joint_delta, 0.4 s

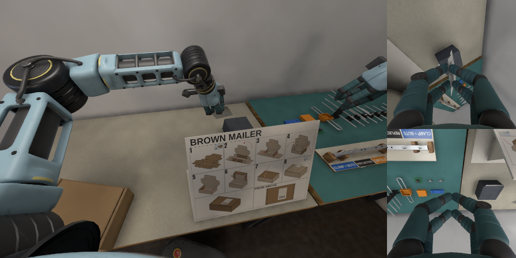R joints 103 46 -78 56 91 -95 -104, 621 -360 290, 26 15 -95, -43 90 3, 0, tips 19 -5 130, 19 8 130, -19 7 130, -19 -6 130. L joints 108 34 -98 98 -93 63 69, 566 40 229, 44 -29 -85, 89 9 44, 0, tips 18 2 128, 19 -11 132, -19 -6 130, -19 9 131. Torso joints 633. Base. Camera 134 19 554, 67 18 -72, 25 -97 0

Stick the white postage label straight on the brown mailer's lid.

R500502500503500500501500t500501499i500497498m500497498r500503498 L501501500501500500501500t500497499i500505498m500502499r500498499 B455506634
